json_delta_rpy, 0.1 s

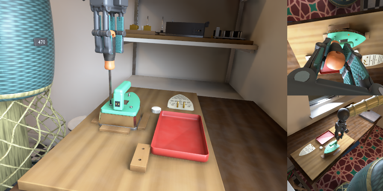R 541 -114 237, 1 1 -100, 26 97 2, 31. Camera 798 -593 280, -29 90 -31, 94 32 5

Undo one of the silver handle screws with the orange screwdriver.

{"arm": {"position": {"x": 0.6, "y": 0.5, "z": 1.5}, "grip": 0.19}}
